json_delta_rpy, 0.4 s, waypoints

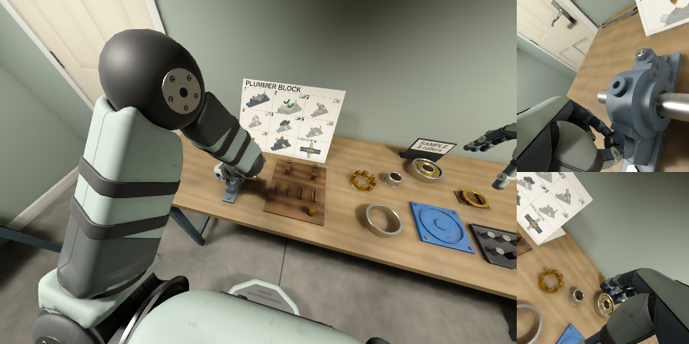R 449 -356 343, 0 0 -100, 100 0 0, 81, tips 13 -10 103, 18 89 104, 3 90 105, -11 90 102. L 454 210 85, -1 0 -100, -50 -87 1, 8, tips 13 -25 104, 13 -53 105, 6 -37 62, -8 -34 56. Base. Head 14 52. Camera 128 16 598, 60 15 -79, 25 -97 0

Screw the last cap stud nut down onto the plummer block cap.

{"right": {"position": {"x": -0.8, "y": -0.9, "z": 0.0}, "rotation": {"roll": 0.0, "pitch": -0.1, "yaw": 0.0}}, "left": {"position": {"x": -0.9, "y": -0.7, "z": -0.3}, "rotation": {"roll": -0.6, "pitch": -0.2, "yaw": -46.3}, "grip": 0.00, "thumb": {"thumb_x": 0.0, "thumb_y": -9.4, "thumb_z": -2.7}, "index": {"index_x": 2.0, "index_y": 10.6, "index_z": -3.2}, "middle": {"middle_x": 0.0, "middle_y": -0.1, "middle_z": -3.4}, "ring": {"ring_x": 0.0, "ring_y": 0.0, "ring_z": -3.5}}, "base": {"forward": -0.6, "left": -0.6, "turn_left": 0.0}}
